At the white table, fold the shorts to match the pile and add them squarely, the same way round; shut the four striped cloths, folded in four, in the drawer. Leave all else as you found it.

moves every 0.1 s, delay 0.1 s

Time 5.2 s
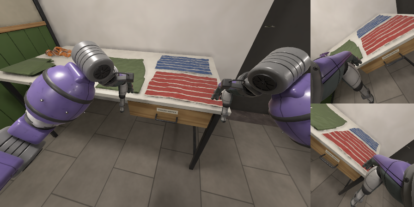C541 R559576331500600501511499599096t515488623i521606624m504606625r487607622e603566260 L472576343500600501489501401096t515512623i521394624m504394625r488393622e415570284 E507541

R500480500e496483500 L500480500e504483498
R500480500e496483500 L500479500e504482499
R500481500e496483500 L500480500e503482498
R500481500e495484500 L500482500e504484498
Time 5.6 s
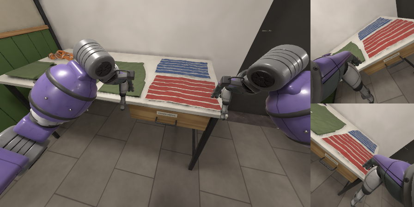C541 R559575333500600501511499599096t515488623i521606624m504606625r487607622e601567261 L472575345500600501489501401096t515512623i521394624m504394625r488393622e417571285 E507541

R500481500e495484500 L500482500e505484497
R500484500e495485498 L500484500e505484496
R500488500e494486496 L500487500e504485494
R500494500499500500500e494494497 L500493500499500500500e504493496
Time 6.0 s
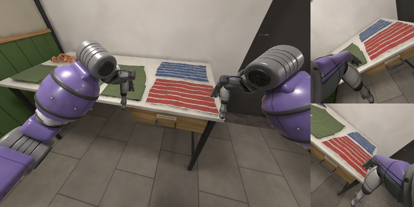C541 R560576335500600501511499599096t515488623i521606624m504606625r487607622e600569263 L472577347500600501489501401096t515512623i521394624m504394625r488393622e419572286 E507541

R500499500e496500500 L500499500e504500498
hold
hold
L500498500
